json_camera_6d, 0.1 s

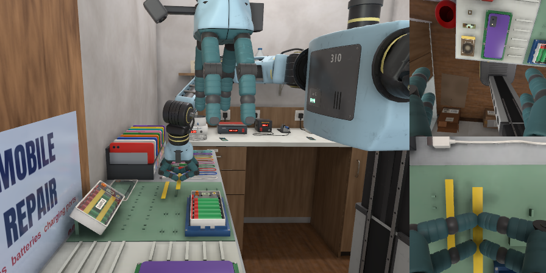R -78 131 908, -3 89 46, 100 1 4, 0, tips 19 -7 109, 19 7 109, -19 9 109, -19 -9 109. L 20 -38 372, -1 98 20, -12 -20 97, 112, tips 19 66 131, 19 -66 131, -19 -66 131, -19 66 131. Base. Camera 351, 1 -98 -20
{"right": {"position": [-0.078, 0.131, 0.908], "rotation": [-0.028, -0.465, 0.885, 0.999, 0.009, 0.037], "gripper": 0.000, "thumb": [0.019, -0.007, 0.109], "index": [0.019, 0.007, 0.109], "middle": [-0.019, 0.009, 0.109], "ring": [-0.019, -0.009, 0.109]}, "left": {"position": [0.020, -0.038, 0.372], "rotation": [-0.993, 0.014, -0.120, -0.120, -0.198, 0.973], "gripper": 0.112, "thumb": [0.019, 0.066, 0.131], "index": [0.019, -0.066, 0.131], "middle": [-0.019, -0.066, 0.131], "ring": [-0.019, 0.066, 0.131]}, "base": [0.000, 0.000, 0.000]}

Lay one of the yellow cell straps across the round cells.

{"right": {"position": [-0.045, 0.130, 0.854], "rotation": [-0.029, -0.467, 0.884, 0.999, 0.005, 0.036], "gripper": 0.000, "thumb": [0.019, -0.006, 0.108], "index": [0.019, 0.005, 0.108], "middle": [-0.019, 0.007, 0.108], "ring": [-0.019, -0.007, 0.108]}, "left": {"position": [0.020, -0.038, 0.372], "rotation": [-0.993, 0.012, -0.120, -0.120, -0.199, 0.973], "gripper": 0.112, "thumb": [0.019, 0.066, 0.131], "index": [0.019, -0.066, 0.131], "middle": [-0.019, -0.066, 0.131], "ring": [-0.019, 0.066, 0.131]}, "base": [0.000, 0.000, 0.000]}
